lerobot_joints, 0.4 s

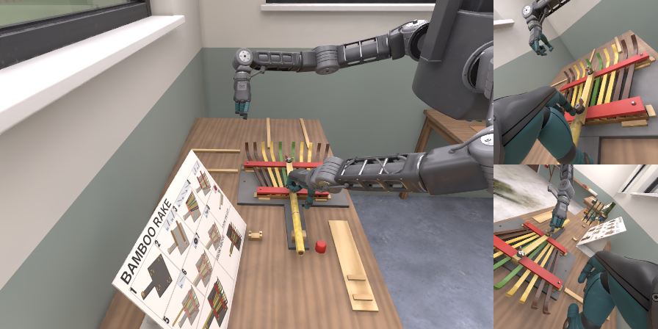R joints 68 20 -52 46 89 -84 -73, 665 -152 180, 0 0 -100, 0 100 0, 25, tips 16 19 106, 16 75 108, 6 43 74, -10 40 66. L joints 76 61 -111 106 105 -14 -38, 480 174 52, 9 -18 -98, -49 85 -20, 52, tips 15 0 124, 16 -91 126, 7 -44 74, -10 -40 66. Torso joints 397. Base. Camera 621 937 650, 3 -84 -54, -100 -4 0
{"right_j1.pos": 68.1, "right_j2.pos": 20.0, "right_j3.pos": -51.9, "right_j4.pos": 46.1, "right_j5.pos": 89.5, "right_j6.pos": -84.4, "right_j7.pos": -72.6, "right_grip.pos": 26, "right_thumb_x.pos": 15.9, "right_thumb_y.pos": 19.3, "right_thumb_z.pos": 106.5, "right_index_x.pos": 16.3, "right_index_y.pos": 74.7, "right_index_z.pos": 108.0, "right_middle_x.pos": 6.4, "right_middle_y.pos": 43.2, "right_middle_z.pos": 74.5, "right_ring_x.pos": -10.2, "right_ring_y.pos": 40.1, "right_ring_z.pos": 66.0, "left_j1.pos": 76.0, "left_j2.pos": 61.4, "left_j3.pos": -111.4, "left_j4.pos": 106.2, "left_j5.pos": 104.8, "left_j6.pos": -13.9, "left_j7.pos": -37.7, "left_grip.pos": 54, "left_thumb_x.pos": 15.2, "left_thumb_y.pos": -0.4, "left_thumb_z.pos": 124.4, "left_index_x.pos": 15.8, "left_index_y.pos": -91.2, "left_index_z.pos": 125.7, "left_middle_x.pos": 6.5, "left_middle_y.pos": -43.6, "left_middle_z.pos": 74.3, "left_ring_x.pos": -9.7, "left_ring_y.pos": -40.0, "left_ring_z.pos": 66.2, "t1.pos": 397.4, "forward.pos": 0.0, "left.pos": 0.0, "turn_left.pos": 0.0}

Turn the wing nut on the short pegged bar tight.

{"right_j1.pos": 68.0, "right_j2.pos": 20.0, "right_j3.pos": -51.9, "right_j4.pos": 46.0, "right_j5.pos": 89.5, "right_j6.pos": -84.3, "right_j7.pos": -72.7, "right_grip.pos": 26, "right_thumb_x.pos": 15.9, "right_thumb_y.pos": 19.1, "right_thumb_z.pos": 106.4, "right_index_x.pos": 16.3, "right_index_y.pos": 74.7, "right_index_z.pos": 108.0, "right_middle_x.pos": 6.4, "right_middle_y.pos": 43.2, "right_middle_z.pos": 74.6, "right_ring_x.pos": -10.2, "right_ring_y.pos": 40.1, "right_ring_z.pos": 66.1, "left_j1.pos": 78.3, "left_j2.pos": 58.0, "left_j3.pos": -114.0, "left_j4.pos": 105.2, "left_j5.pos": 100.8, "left_j6.pos": -12.2, "left_j7.pos": -31.4, "left_grip.pos": 56, "left_thumb_x.pos": 15.2, "left_thumb_y.pos": -0.6, "left_thumb_z.pos": 124.4, "left_index_x.pos": 14.7, "left_index_y.pos": -94.6, "left_index_z.pos": 125.3, "left_middle_x.pos": 6.6, "left_middle_y.pos": -43.6, "left_middle_z.pos": 74.4, "left_ring_x.pos": -9.7, "left_ring_y.pos": -40.0, "left_ring_z.pos": 65.5, "t1.pos": 398.2, "forward.pos": 0.2, "left.pos": 0.0, "turn_left.pos": 0.0}
